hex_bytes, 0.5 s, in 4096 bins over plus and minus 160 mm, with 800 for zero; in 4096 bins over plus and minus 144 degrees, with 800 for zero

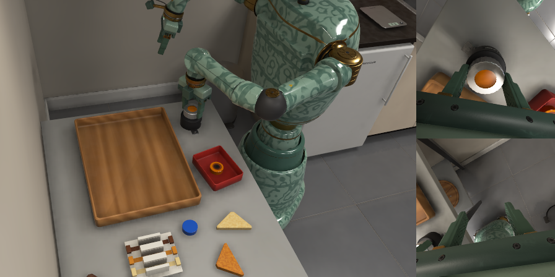R -73 864 1355, -27 96 -3, -11 0 99, 66. L 58 968 1128, 0 100 0, 75 0 -66, 58. Base. Camera 1891, 8 70 71, 99 -12 0

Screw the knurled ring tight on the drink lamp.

8008008008008008006727FF7FE803801803B8EADA800800800
